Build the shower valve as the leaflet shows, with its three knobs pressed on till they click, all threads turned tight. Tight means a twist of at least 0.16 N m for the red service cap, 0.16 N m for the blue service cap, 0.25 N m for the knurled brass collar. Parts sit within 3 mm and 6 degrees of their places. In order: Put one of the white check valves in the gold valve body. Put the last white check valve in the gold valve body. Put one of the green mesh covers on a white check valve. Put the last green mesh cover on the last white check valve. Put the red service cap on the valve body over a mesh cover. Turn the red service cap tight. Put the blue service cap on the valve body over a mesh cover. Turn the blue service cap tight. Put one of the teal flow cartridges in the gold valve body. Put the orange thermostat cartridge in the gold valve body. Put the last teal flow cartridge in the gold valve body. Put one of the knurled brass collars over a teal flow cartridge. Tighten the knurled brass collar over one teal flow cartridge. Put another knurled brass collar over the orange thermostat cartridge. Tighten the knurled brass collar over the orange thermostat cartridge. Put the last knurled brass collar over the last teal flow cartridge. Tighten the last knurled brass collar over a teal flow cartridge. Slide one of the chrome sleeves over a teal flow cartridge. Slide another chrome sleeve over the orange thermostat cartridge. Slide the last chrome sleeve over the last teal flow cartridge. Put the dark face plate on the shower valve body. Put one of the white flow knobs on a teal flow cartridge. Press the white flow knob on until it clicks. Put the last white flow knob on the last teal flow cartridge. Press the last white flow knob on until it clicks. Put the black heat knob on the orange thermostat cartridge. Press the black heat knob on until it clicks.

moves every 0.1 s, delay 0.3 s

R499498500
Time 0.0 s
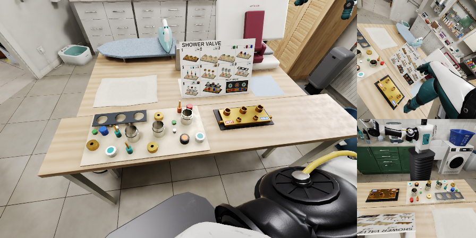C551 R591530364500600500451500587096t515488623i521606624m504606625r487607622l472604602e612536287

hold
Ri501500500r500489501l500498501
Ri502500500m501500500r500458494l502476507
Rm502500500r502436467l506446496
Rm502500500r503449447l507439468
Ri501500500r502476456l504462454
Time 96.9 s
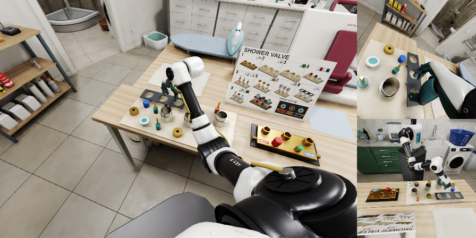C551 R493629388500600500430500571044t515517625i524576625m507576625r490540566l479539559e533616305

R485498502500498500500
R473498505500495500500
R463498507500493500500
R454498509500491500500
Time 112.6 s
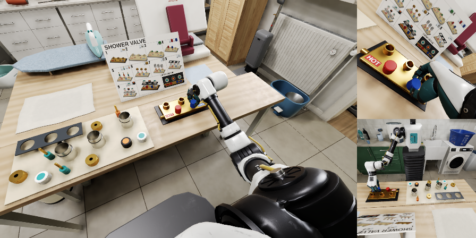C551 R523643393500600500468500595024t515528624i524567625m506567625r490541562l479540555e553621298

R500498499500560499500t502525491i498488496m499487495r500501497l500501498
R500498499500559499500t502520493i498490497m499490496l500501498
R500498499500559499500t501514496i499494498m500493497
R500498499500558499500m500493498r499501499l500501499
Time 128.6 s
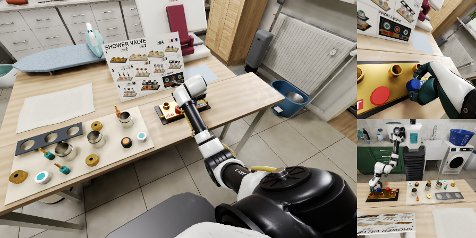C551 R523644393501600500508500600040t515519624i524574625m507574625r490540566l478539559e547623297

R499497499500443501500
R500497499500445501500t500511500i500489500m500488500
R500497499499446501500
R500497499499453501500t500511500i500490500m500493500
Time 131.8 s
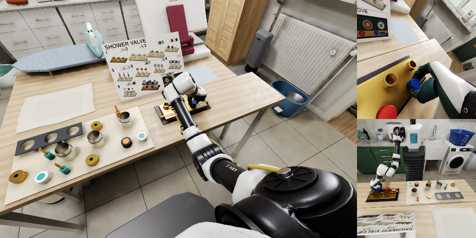C551 R524645393500600500571500570025t515527624i524566625m507566625r490542556l478542551e527619301

R500497498500518500500
R500497498500518500500
R500497498500519500500
R500497498500515500500
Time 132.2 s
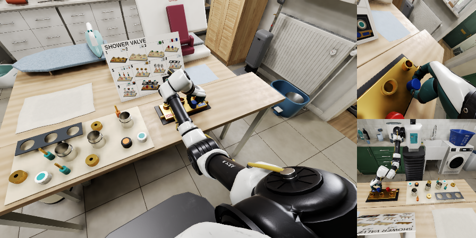C551 R523645393500600500586500551025t512527624i524565625m507566625r490543556l478542551e523615305

R500497498500511499500t510534486m498482492
R500497497500508500500
R500497497500507500500t512534486i498485495m498481492
R501497497500506500500
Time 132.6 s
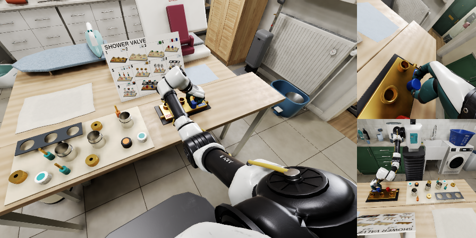C551 R524645393500600500595500532024t510527624i524565625m508567626r490543556l478542551e520611308

R500497497500506500500t513534486
R500497497500507500500
R500497498500507500500
R500497498500507500500
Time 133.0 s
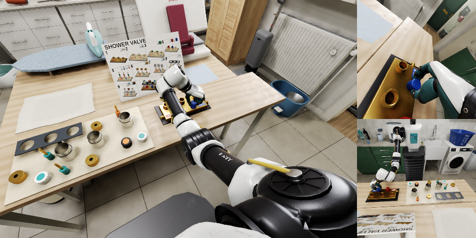C551 R524644393500600500597500524024t511526624i525564625m507567626r490543556l478542551e519610309

R500497498500506500500
R501497498499506500500t512534486i496484495
R501497498500507500500
R501497498500510500500
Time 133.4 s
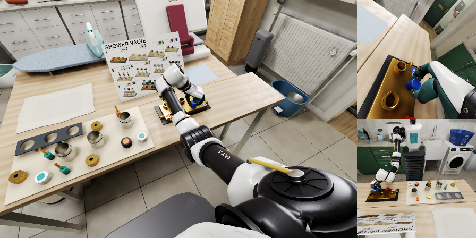C551 R523644393500600500599500515024t512527624i526565625m506566626r490543556l478542551e518608311

R500497498500514500500
R500498498500497500500t513534486i495484494
hold
hold
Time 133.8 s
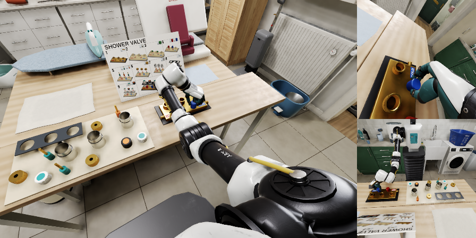C551 R524644393500600500600500505023t512527624i526564625m506566626r490543556l478542551e517604313

hold
hold
Rt506519495i499491498m500491497
R500498499499500501500t499500500i501500500m500499500
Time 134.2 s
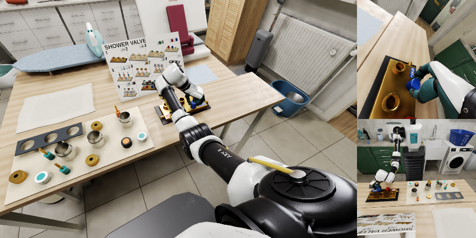C551 R524645393501600501599499511024t516526624i524565625m506565625r490543556l478542551e517607312

Rt500498500i500502500m500502500
R499498499500497500500t500496500i499504500m500504500
R499498499500481500500t501492499i499510499m500510499r500499502l500499501
R499498499500461500500t500492500i499509500m500510500r500498504l500500503
R501498498500448500500t500496500i500506500m500506500r500499503l500499503
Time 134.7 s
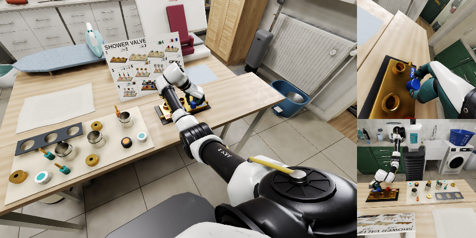C551 R524644393500600499599500511029t515523624i524567626m506567626r490543556l478542551e518607312

R500498498501445500500i500501500m500501500r500499506l501498506
R500498498500445500500t500502500
R499497498500449500500r500499505l500500503
R500490499500465500500r500500502l500500502
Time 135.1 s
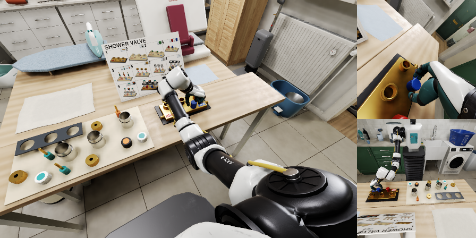C551 R524644393500600499581501559045t515516624i523576625m506577626r490541560l478541554e527618302

R499481497501483500500r500500502
R498468491500493501500r500500501
R496461481500493500500
R495465469500489500500t500509499i500496500m500495499r500500499
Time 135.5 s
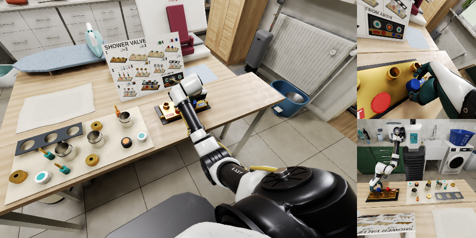C551 R523642393500600500536500593043t515518624i524575625m506576625r490540565l478539559e537622298

R494477461500486500500t500503500i500497500m500496500r500500501
R494489464499486500500t501512498i500494499m500494498r500500499l501500499
R496495474499490500500t500499500i500501500m501500500r500500501l501500500
R497499487t500497501i500501501
